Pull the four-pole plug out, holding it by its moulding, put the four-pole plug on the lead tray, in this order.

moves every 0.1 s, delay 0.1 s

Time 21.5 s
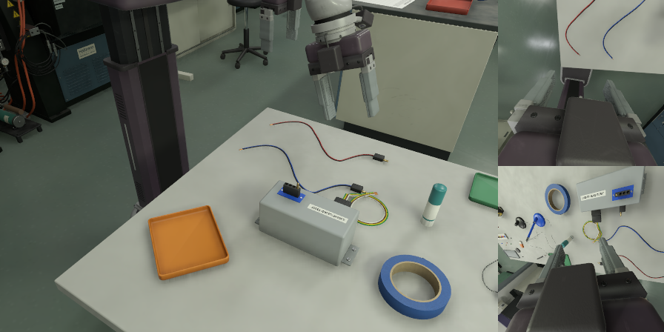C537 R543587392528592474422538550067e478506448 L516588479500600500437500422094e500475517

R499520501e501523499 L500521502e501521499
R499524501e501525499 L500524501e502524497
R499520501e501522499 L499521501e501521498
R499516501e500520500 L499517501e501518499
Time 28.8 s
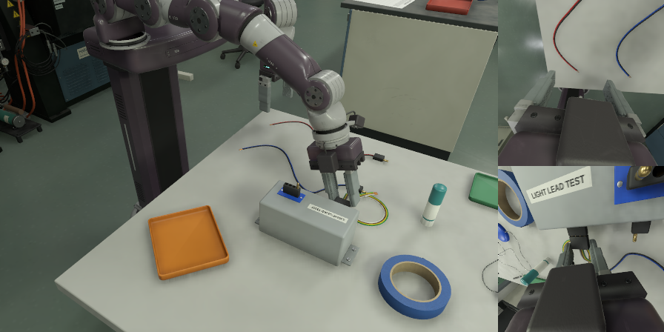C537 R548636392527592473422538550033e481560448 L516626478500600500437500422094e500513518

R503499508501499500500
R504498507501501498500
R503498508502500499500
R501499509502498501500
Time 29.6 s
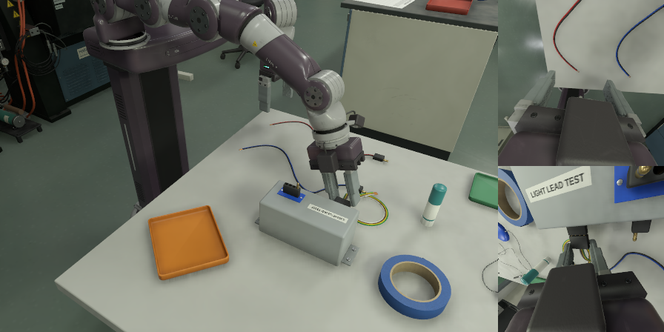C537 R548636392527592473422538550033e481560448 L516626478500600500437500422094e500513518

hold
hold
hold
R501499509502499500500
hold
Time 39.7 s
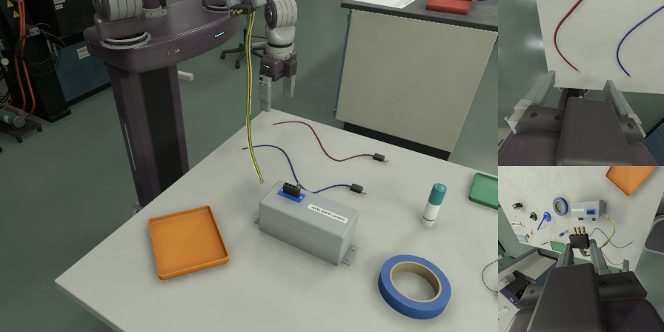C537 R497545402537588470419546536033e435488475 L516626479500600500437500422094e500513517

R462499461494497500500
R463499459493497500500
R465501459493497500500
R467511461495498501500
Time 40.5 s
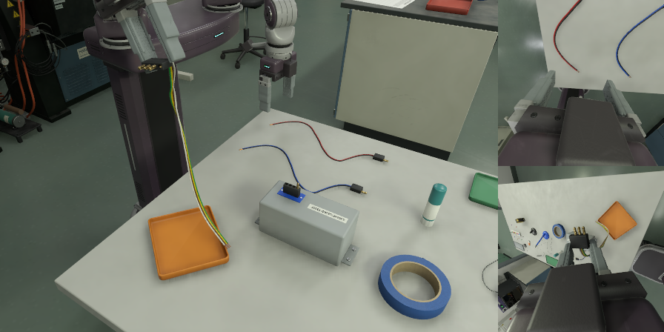C537 R470557371536586465415546525033e429494458 L516626478500600500437500422094e500513517

R498554502507501507500
R500554504508501507500
R500555505508501507500
R500554504508500506500
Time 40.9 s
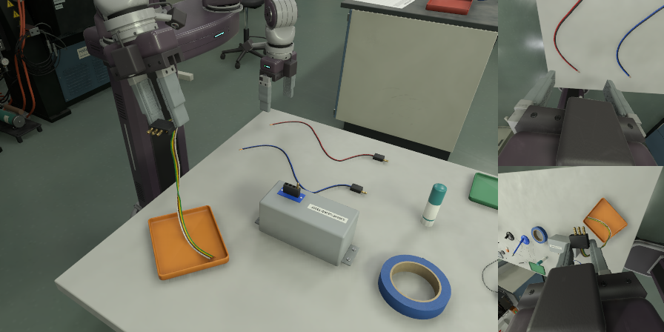C537 R469581371527593475411534531033e433502449 L516626479500600500437500422094e500513517

R500553504508500506500
R500551504507500506500
R499551504506501506500
R499550502505501505500
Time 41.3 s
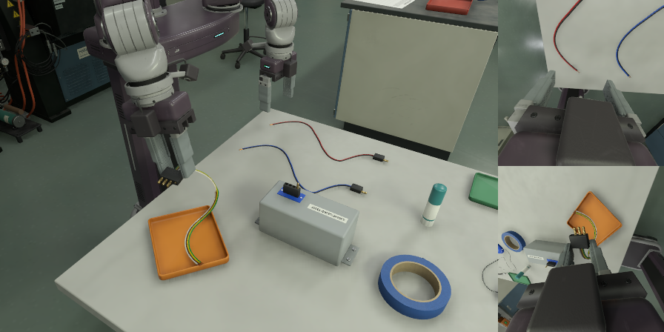C537 R469608372517598488408520535033e439517436 L516626479500600500437500422094e500513517

R498547500503500504500
R498545499502500504500
R498543498501500503500
R498536498500500502500
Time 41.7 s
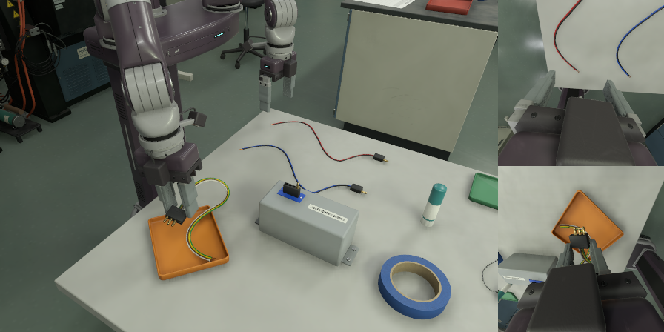C537 R469628371511599493407513536033e442531429 L516626479500600500437500422094e500513517

R498529499500500502500
R499522499500500502500
R500515500
R500507501
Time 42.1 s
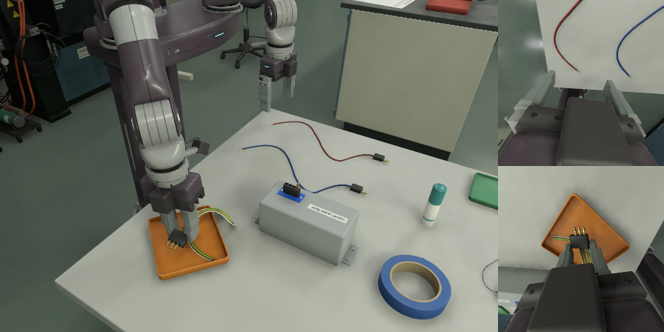C537 R468639371509599493407510536033e444540427 L516626479500600500437500422094e500513517

hold
R499498501
Re502499496
hold
hold
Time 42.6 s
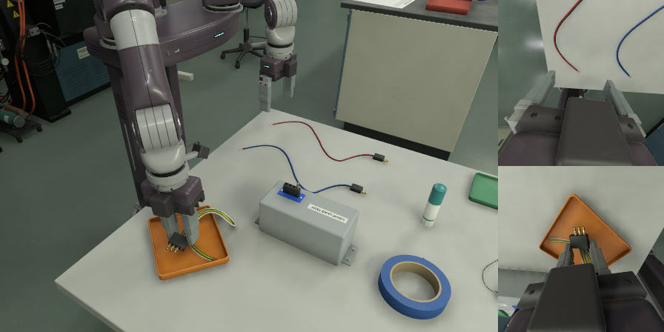C537 R468640370509599493407511536033e444540426 L516626479500600500437500422094e500513517

R500499501
R500501501
R500503502
R500504502
R500505501
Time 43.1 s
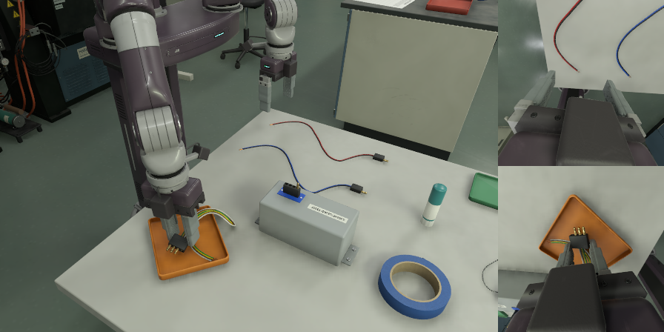C537 R468641371509599493407511536033e444541426 L516626479500600500437500422094e500513517

R500505501
R500504501
R500504502
R500504502
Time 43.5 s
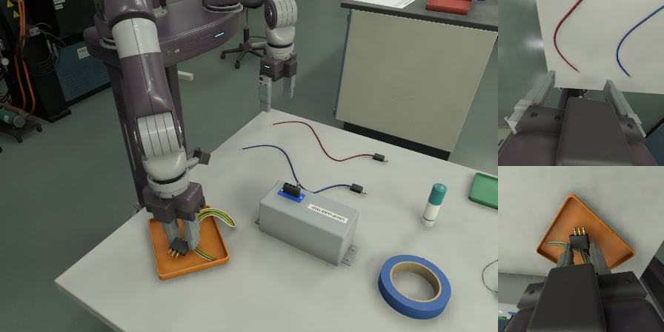C537 R468643370509599493407511536033e444543426 L516626479500600500437500422094e500513517

R500504501
R500498502
hold
hold
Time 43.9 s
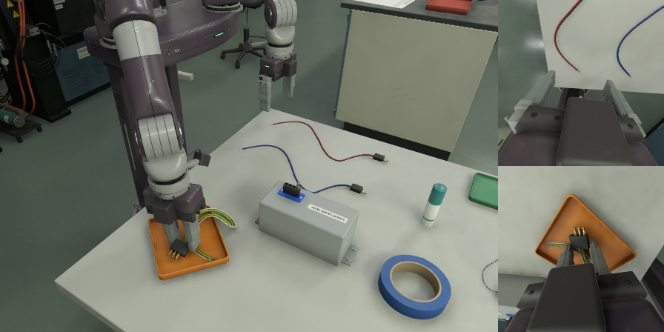C537 R468644371509599493407511536033e444543426 L516626479500600500437500422094e500513517

hold
hold
hold
R499498501
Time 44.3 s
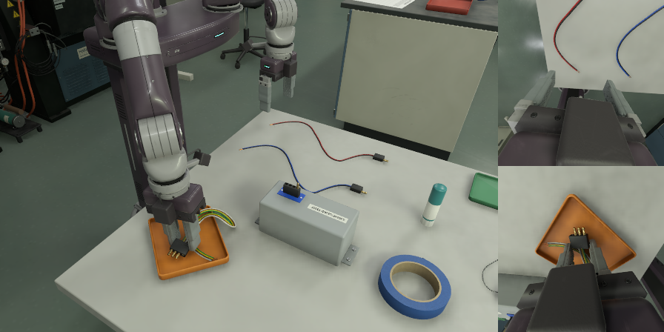C537 R468644371509599493407511536033e444543426 L516626479500600500437500422094e500513517

R499498501500500500517
hold
R500498501
hold
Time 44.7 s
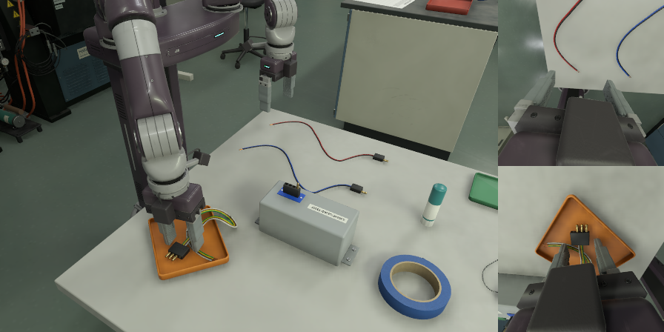C537 R468644370509599493407511536050e444543426 L516626479500600500437500422094e500513517

R500497501
R500489502
R499478503
R498465505
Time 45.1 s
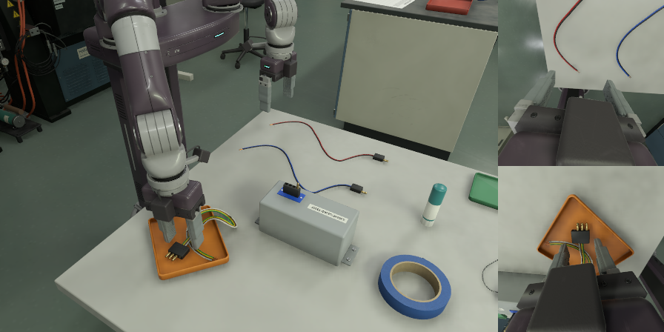C537 R468639371509599493407511536050e443539427 L516626478500600500437500422094e500513517

R497456508
R496451512
R495451514
R495459514
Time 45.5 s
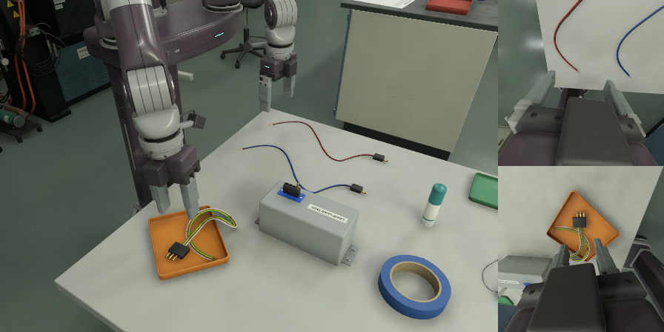C537 R466620375509599492407511536050e441524433 L516626479500600500437500422094e500513517

R496471512
R497485507
R499495503
hold
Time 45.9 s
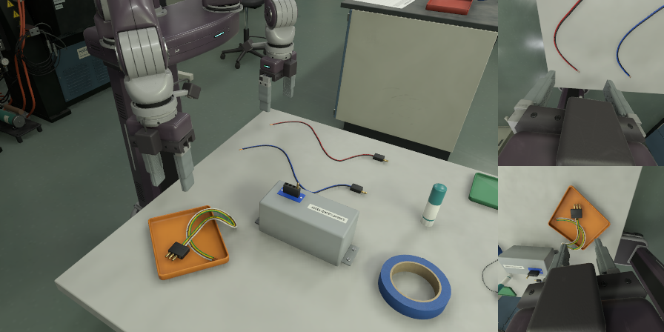C537 R465613378509599493407511536050e440518436 L516626479500600500437500422094e500513517

hold
hold
hold
hold
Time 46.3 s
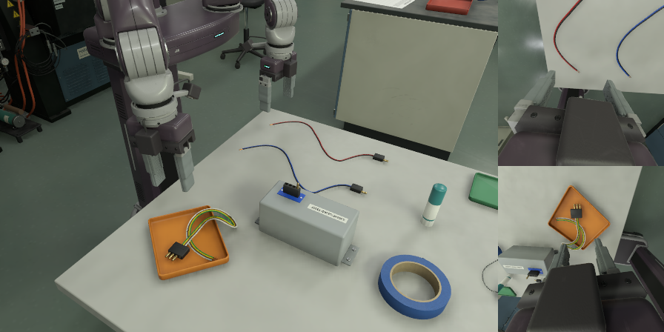C537 R465613377509599493407511536050e440518436 L516626479500600500437500422094e500513517

hold
hold
hold
hold
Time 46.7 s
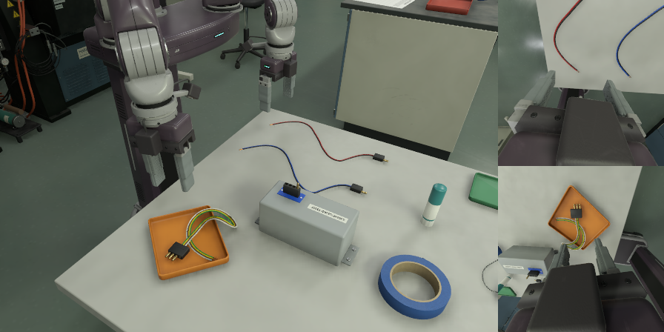C537 R465613377509599493407511536050e440518436 L516626479500600500437500422094e500513517

done
